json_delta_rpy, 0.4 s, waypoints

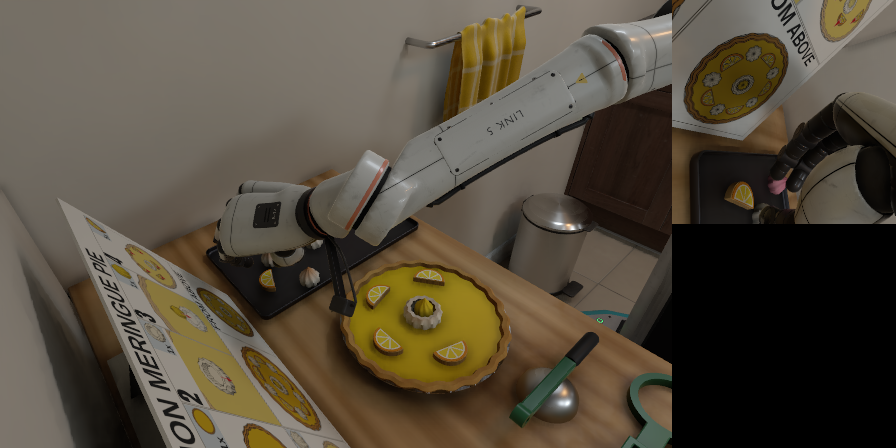R 710 -585 917, -32 -49 -81, 65 -74 19, 28, tips 21 41 176, 30 92 178, 6 90 177, -18 89 173, -39 92 155. Camera 991 -122 1370, -56 -57 -60, -68 73 -6

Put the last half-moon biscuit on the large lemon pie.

{"arm": {"position": {"x": 4.1, "y": 6.4, "z": 11.0}, "rotation": {"roll": -9.0, "pitch": 7.5, "yaw": 5.8}, "grip": 0.23, "thumb": {"thumb_x": 0.0, "thumb_y": -1.0, "thumb_z": 0.0}, "index": {"index_x": 0.0, "index_y": 1.3, "index_z": 0.0}, "middle": {"middle_x": 0.0, "middle_y": 2.6, "middle_z": 1.0}, "ring": {"ring_x": 0.0, "ring_y": 4.3, "ring_z": 0.0}, "little": {"little_x": 0.0, "little_y": 3.5, "little_z": 0.0}}}
